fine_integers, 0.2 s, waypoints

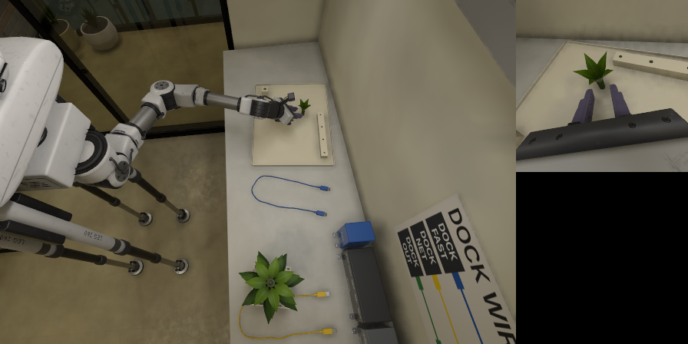R 854 337 41, 70 36 -62, 45 -89 -1, 30. Base. Camera 704 -344 906, -3 43 -90, 100 -4 -5
85419,33735,4136,-25806,-6102,-12465,2991,0,0,0

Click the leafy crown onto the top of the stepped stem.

86924,34548,3136,-25797,-6112,-12482,2991,-13,-4,-1
